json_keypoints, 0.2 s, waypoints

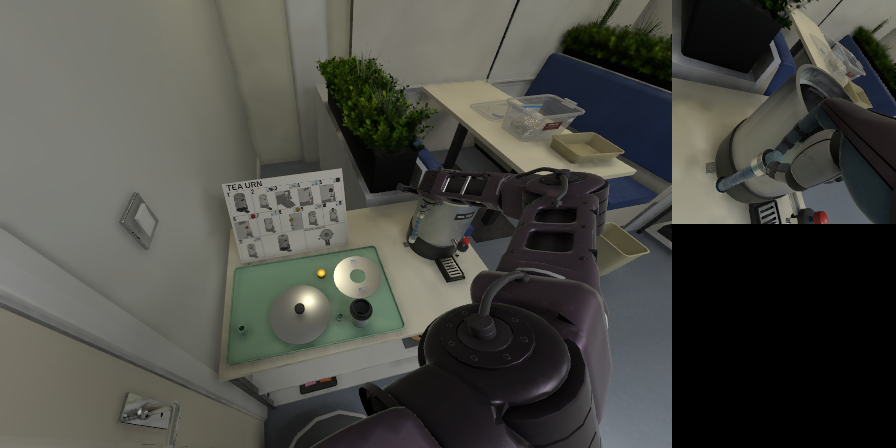R 399 -614 255, 2 -4 -100, 38 -92 4, 2, tips 13 29 104, 13 51 105, 6 38 53, -9 36 47, -18 35 43. Base. Head -37 48. Camera 113 -52 810, 54 -41 -74, -60 -80 0
{"arm": {"points": [397.3, -608.7, 375.0, 394.9, -603.2, 254.6, 403.5, -623.9, 255.6], "thumb": [13.2, 29.5, 104.0], "index": [13.3, 51.0, 105.2], "middle": [5.8, 37.9, 52.8], "ring": [-8.8, 36.0, 46.9], "little": [-18.4, 35.2, 42.5]}, "base": [0.0, 0.0, 0.000], "head": [-0.649, 0.831]}

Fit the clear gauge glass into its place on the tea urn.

{"arm": {"points": [396.2, -606.3, 378.2, 395.6, -604.4, 257.8, 403.2, -622.8, 259.1], "thumb": [14.5, 38.2, 101.3], "index": [14.0, 42.7, 102.9], "middle": [5.8, 38.0, 52.7], "ring": [-9.0, 36.3, 46.8], "little": [-18.1, 35.2, 42.4]}, "base": [0.1, 0.0, 0.001], "head": [-0.647, 0.831]}
